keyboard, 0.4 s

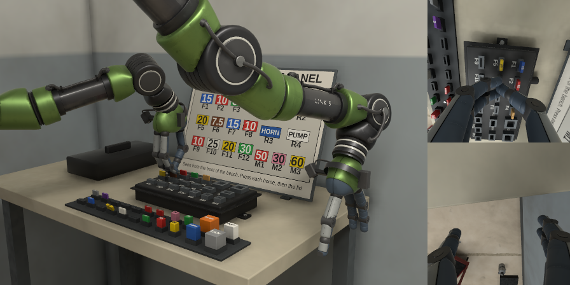R 238 371 844, 0 100 0, 66 0 75, 126, tips 0 -75 146, 12 74 147, -12 74 147. L -102 299 1085, 1 100 1, 64 -1 77, 0, tips 0 4 144, 12 -3 145, -12 -3 145. Base. Camera 376, 0 22 98, 100 1 0

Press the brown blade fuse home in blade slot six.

L> a1 f4 s1 thumb 0 -1 -2 index 0 0 -2 middle 0 1 -1
